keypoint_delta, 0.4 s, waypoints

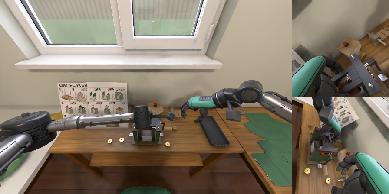R 206 366 274, 0 100 0, -79 0 61, 37, tips 15 21 124, 23 73 125, 6 73 125, -10 41 66, -22 39 60. L 4 446 307, 1 100 4, 0 4 -100, 53, tips 15 -13 124, 24 -81 125, 6 -81 126, -10 -40 66, -21 -39 60. Head 0 38. Camera 585, 0 66 75, 100 0 0

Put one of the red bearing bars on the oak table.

R500500500496500503504500497t500500500m500500500r500500500l500500500 L500500500500499519500501481t502474495i499514498m500514497r500500497l501500497 E500500
